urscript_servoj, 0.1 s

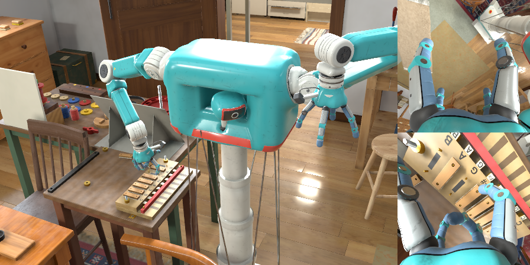R joints -30 71 -39 133 33 -66 51, 39 -380 80, -18 0 -98, 98 0 -18, 71, tips 0 -102 103, 43 0 123, 0 -17 79, -43 0 123. L joints 14 123 14 123 -48 94 -51, 269 379 559, 0 0 -100, 1 -100 0, 126, tips 0 73 123, 73 0 123, 0 -73 123, -73 0 123. Torso joints 632. Base. Camera 1318 573 1162, -76 -41 -50, -45 89 -6
servoj([-0.5234, 1.2476, -0.6863, 2.3231, 0.5756, -1.1602, 0.8840]) # right
rq_move(111) # right
set_thumb([0.000, -0.102, 0.103]) # right
set_index([0.043, 0.000, 0.123]) # right
set_middle([0.000, -0.017, 0.079]) # right
set_ring([-0.043, 0.000, 0.123]) # right
servoj([0.2390, 2.1433, 0.2463, 2.1418, -0.8339, 1.6327, -0.8919]) # left
rq_move(0) # left
set_thumb([0.000, 0.073, 0.123]) # left
set_index([0.073, 0.000, 0.123]) # left
set_middle([0.000, -0.073, 0.123]) # left
set_ring([-0.073, 0.000, 0.123]) # left
set_torso([0.632])
set_base([0.000, 0.000, 0.0000])

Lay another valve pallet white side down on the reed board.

servoj([-0.6273, 1.3852, -0.6346, 2.3387, 0.6086, -1.0297, 0.8760]) # right
set_thumb([0.000, -0.101, 0.102]) # right
servoj([0.2383, 2.1442, 0.2467, 2.1418, -0.8335, 1.6320, -0.8921]) # left
